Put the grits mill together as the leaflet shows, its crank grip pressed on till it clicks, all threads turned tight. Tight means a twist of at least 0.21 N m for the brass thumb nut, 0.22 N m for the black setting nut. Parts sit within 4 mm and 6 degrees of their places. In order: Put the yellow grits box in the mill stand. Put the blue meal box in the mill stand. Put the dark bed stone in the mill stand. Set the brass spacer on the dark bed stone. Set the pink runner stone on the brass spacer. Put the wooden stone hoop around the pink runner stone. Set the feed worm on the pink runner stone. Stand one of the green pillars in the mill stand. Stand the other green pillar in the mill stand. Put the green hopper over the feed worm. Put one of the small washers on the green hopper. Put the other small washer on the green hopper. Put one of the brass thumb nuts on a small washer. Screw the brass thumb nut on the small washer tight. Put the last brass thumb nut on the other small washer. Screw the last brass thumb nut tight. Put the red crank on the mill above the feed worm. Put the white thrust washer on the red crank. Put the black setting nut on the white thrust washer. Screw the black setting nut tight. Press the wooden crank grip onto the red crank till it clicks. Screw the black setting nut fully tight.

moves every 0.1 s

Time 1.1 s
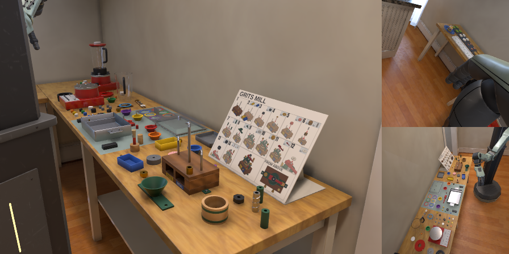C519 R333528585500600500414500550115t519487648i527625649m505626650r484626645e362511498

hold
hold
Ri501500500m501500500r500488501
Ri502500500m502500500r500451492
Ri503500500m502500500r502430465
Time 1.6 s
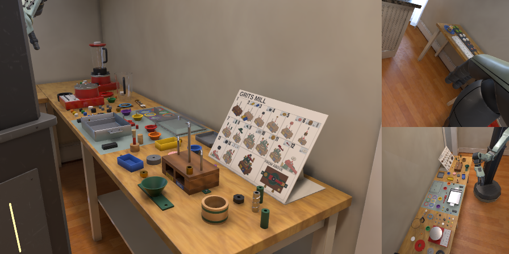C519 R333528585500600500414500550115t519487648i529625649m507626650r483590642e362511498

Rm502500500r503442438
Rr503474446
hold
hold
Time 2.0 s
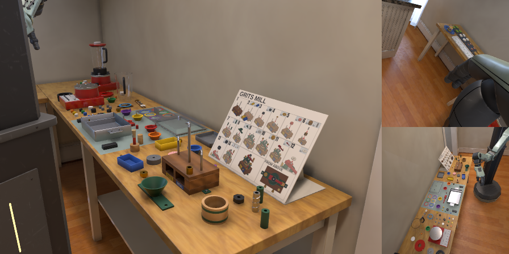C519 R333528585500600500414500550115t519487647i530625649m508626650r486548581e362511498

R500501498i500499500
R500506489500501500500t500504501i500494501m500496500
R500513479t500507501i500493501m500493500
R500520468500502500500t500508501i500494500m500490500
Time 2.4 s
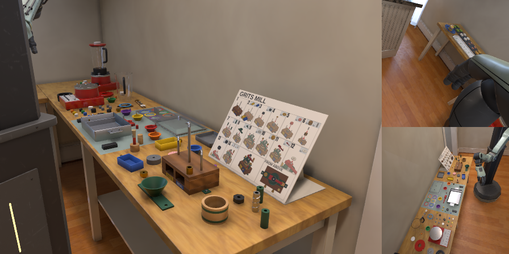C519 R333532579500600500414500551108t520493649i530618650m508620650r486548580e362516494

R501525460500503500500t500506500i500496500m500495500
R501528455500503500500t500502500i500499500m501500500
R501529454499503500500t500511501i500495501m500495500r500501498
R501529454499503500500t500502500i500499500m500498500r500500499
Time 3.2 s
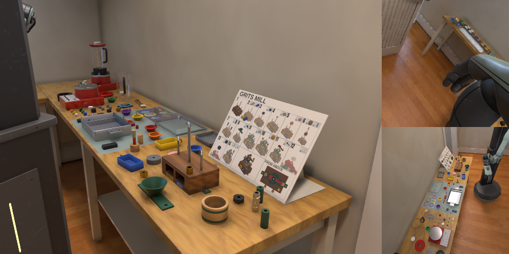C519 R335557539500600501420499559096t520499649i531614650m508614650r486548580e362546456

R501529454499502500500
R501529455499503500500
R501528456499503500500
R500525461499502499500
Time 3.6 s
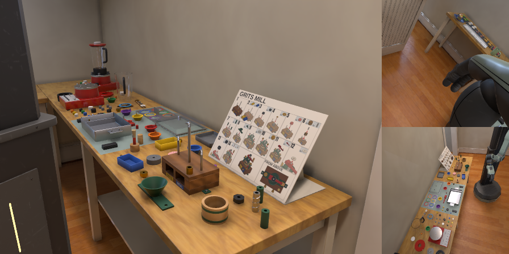C519 R335570519500600501422499563097t520498648i531614650m508615650r486548580e362554432

R500521467499502499500
R500516475500502500500
R501511483
R501506491
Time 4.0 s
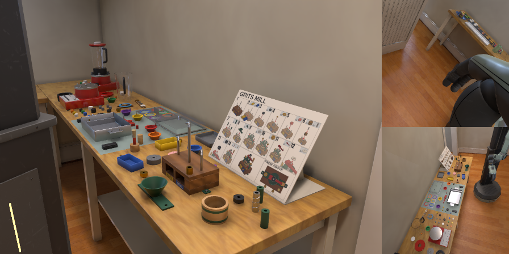C519 R336576509500600501424499564097t520498648i531614650m508615650r486548580e362556417

R500502498499500500500
hold
hold
hold
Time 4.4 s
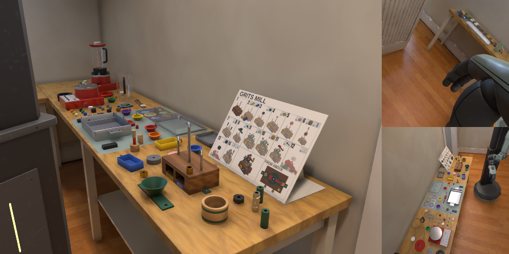C519 R336576510500600500424500564097t520498648i531614650m508615650r486548580e362556416

B501500498
B503500493
B505500487
B507500482
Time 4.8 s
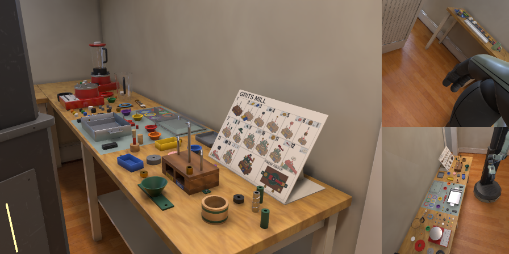C519 R337576511500600500425500566097t520498648i531614650m508615650r486548580e361556417

B509500478
B511500473
B512500468
B514500464
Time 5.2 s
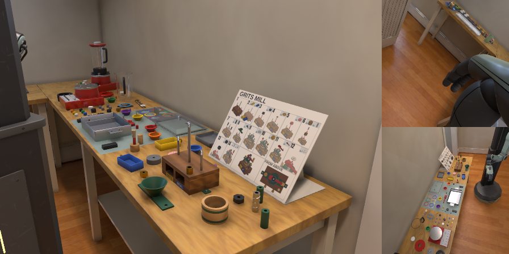C519 R342576517500600500431500573097t520498648i531614650m508615650r486548580e358556421

R501500500 B516499460
B518499456
R500500501 B519499453
B521499450
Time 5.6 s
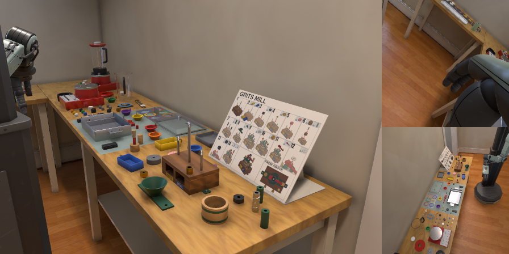C519 R352576526500600500442500581097t520498648i531614650m508615650r486548580e355556428

B522499445
B523499442
B524499439
B526498437
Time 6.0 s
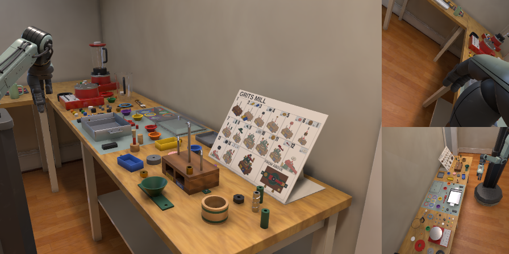C519 R366576534500600500457500591097t520498648i531614650m508615650r486548580e351556438

B527498435
B527498435
B527498434
B528498432
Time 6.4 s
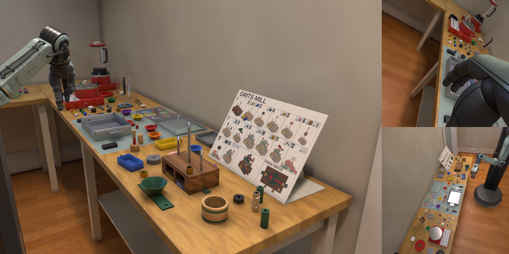C519 R383576542500600500477500597097t520498648i531614650m508615650r486548580e349556450

B528498431
B528498430
B528498430
B529498431
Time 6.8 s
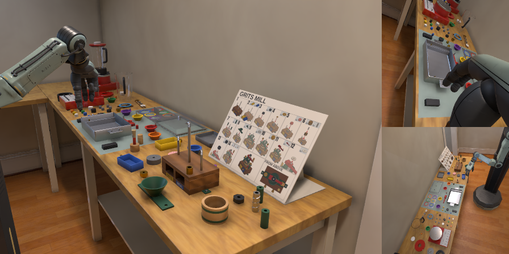C519 R403576545500600500498500600097t520498648i531614650m508615650r486548580e350556463

B528498432
B527498432
B527498434
B526498436
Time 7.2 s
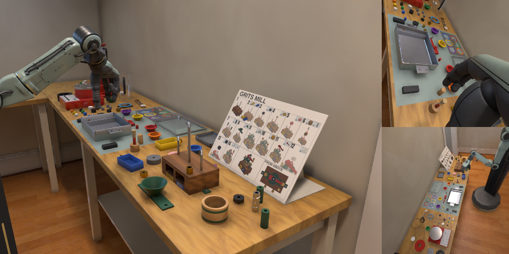C519 R422576544500600500519500598097t520498648i531614650m508615650r486548580e353556475

B525498438
B524498440
B524498444
B522498447
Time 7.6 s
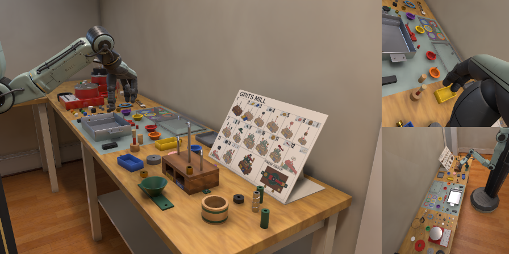C519 R438576540500600500537500593097t520498648i531614650m508615650r486548580e358556485

B521498450
B519499453
B518499457
B516499460
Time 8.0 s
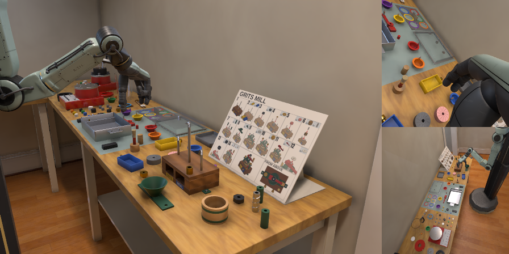C519 R450576535500600500549500587097t520498648i531614650m508615650r486548580e363556492

B514499463
B512499468
B511499472
B509499478
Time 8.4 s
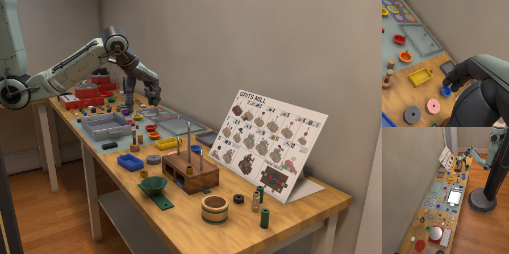C519 R457576531500600500557500582097t520498648i531614650m508615650r486548580e367556496

B507499482
R499500501 B505499487
B503499492
B501499495
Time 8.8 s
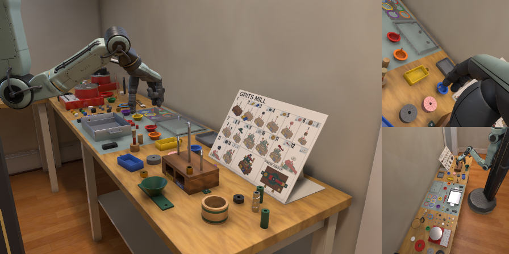C519 R460576530500600500560500580097t520498648i531614650m508615650r486548580e368556498

B500499492
B499499482
B499499471
R500500499 B500499461
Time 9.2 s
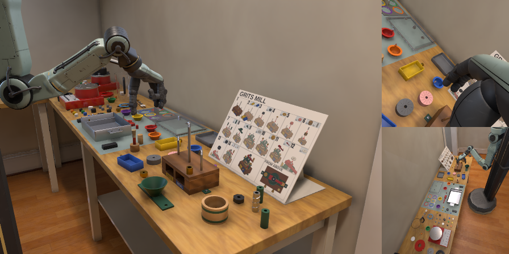C519 R462576523500600500565500576097t520498648i531614650m508615650r486548580e369556497

B500499453
R501500499 B500499447
B500499442
B500499439
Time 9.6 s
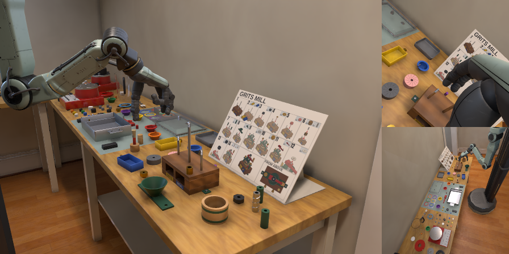C519 R468576505500600500576500564097t520498648i531614650m508615650r486548580e372556495

B499499439
B499499439
B500499442
B500499447
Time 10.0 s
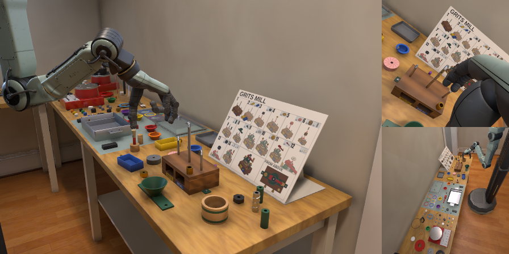C519 R471576484500600500587500549097t520498648i531614650m508615650r486548580e375556492

B499499455
R500500501 B499499462
B499499471
B499499482
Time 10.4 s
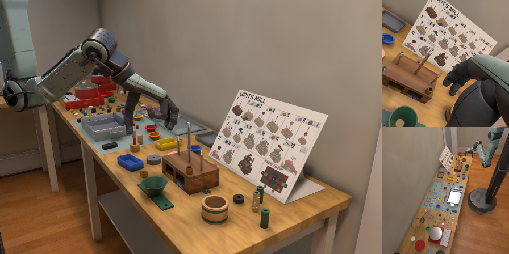C519 R471576472500600500592500540097t520498648i531614650m508615650r486548580e376556490

R500500501
hold
hold
hold
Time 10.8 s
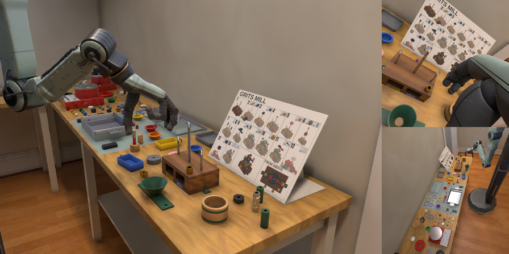C519 R471576471500600500592500539097t520498648i531614650m508615650r486548580e376556490

hold
B500500500
R500504500e500504500
R500510500e500510500
R500516500e500516500
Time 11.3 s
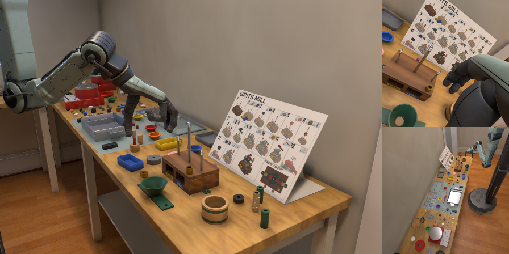C519 R471578471500600500592500540097t520498648i531614650m508615650r486548580e376558490

R500521500e499519500
R500526500e498520501
R500524500e498520501
R500520500e500520500
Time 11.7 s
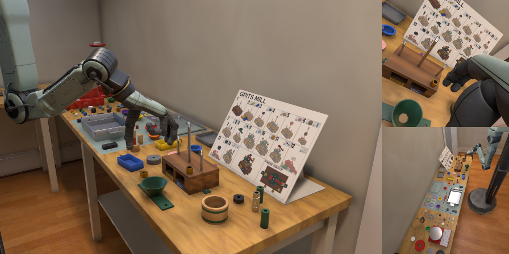C519 R471588471500600500592500540097t520498648i531614650m508615650r486548580e375566490

R500519500e500520500
R500520500e500520500
R500520500e500520500
R500519500e500520500
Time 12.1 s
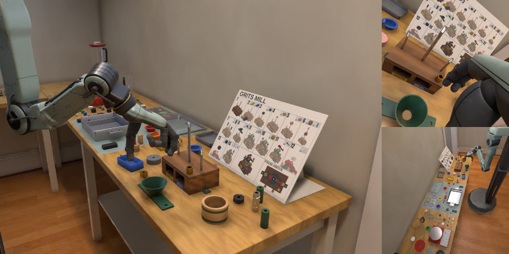C519 R471597471500600500592500540097t520498648i531614650m508615650r486548580e375575490

R500518500e501520500
R500518500e501520500
R500519500e500520500
R500520500e500520500
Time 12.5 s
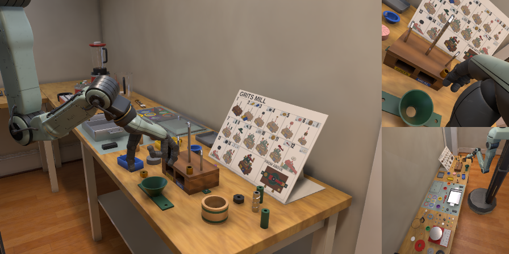C519 R471606471500600500592500539097t520498648i531614650m508615650r486548580e375584490

R500518500e501520499
R500512500e503518499
Re502510499
hold
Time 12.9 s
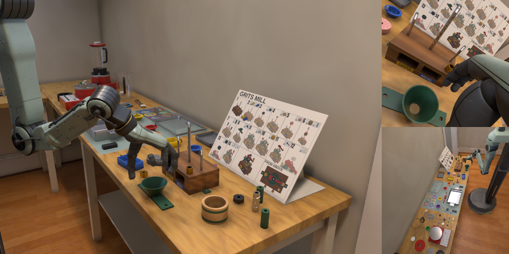C519 R471611471500600500592500540097t520498648i531614650m508615650r486548580e376591490

hold
hold
hold
R501507506
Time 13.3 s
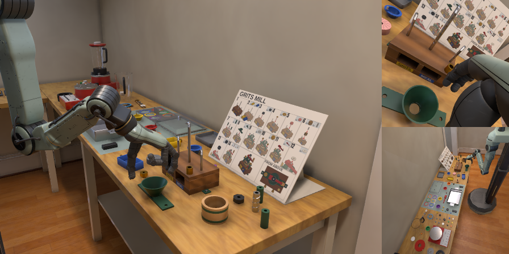C519 R471611472500600500592500539097t520498648i531614650m508615650r486548580e376591490

R502514512
R502519515
R502521516
R502520513
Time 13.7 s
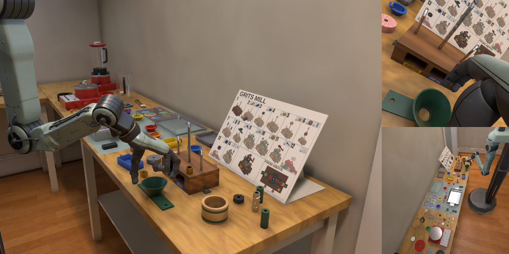C519 R471620478499600500592501540097t520498648i531614650m508615650r486548580e372591492

R501518508
R501515503
R500513501500501500500
R500507501
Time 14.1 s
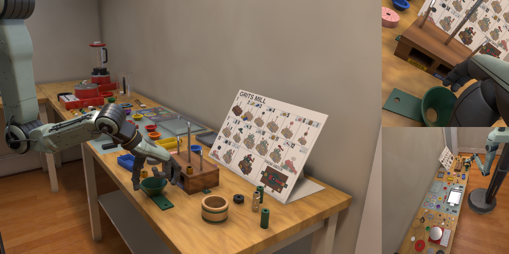C519 R472626479499600500592501539097t520498648i531614650m508615650r486548580e369591493

hold
hold
Rt500503500i500497500m500498500
Rt500507500i500493500m500495500
hold
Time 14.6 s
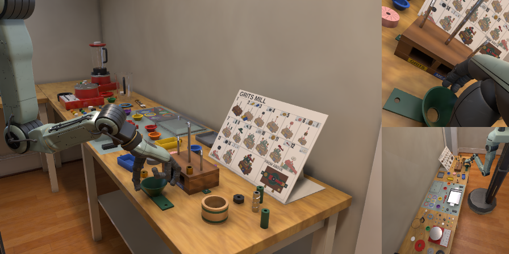C519 R472626480500600500592500539088t520503648i531609650m508611650r486548580e369591493

Rt500506500i500493500m500495500
Rt500506500i500493500m500495500
Rt500501500i500494500m500495500
Ri500494500m500495500
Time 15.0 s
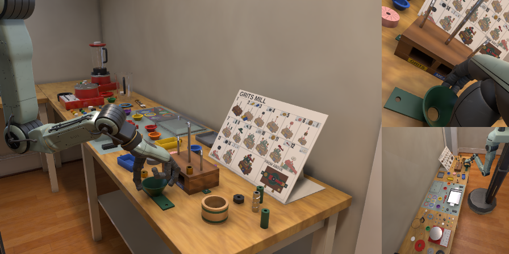C519 R472626480500600500592500539078t520507648i531602650m508605650r486548580e369591493

Ri500499500m500495500
Rm500495500
Rm500495500
Rm500495500
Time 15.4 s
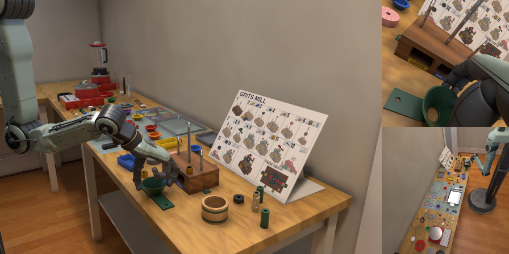C519 R472626480500600500592500539076t520505648i531601650m508600650r486548580e369591493

Rt500503501i499499501m500499500
Rt500508500i499496500m500499499r500500499
Rt500513500i499494500m500496499r500500496
Rt500515500i500493500m500494499
Rt500513500m500493499r500500496
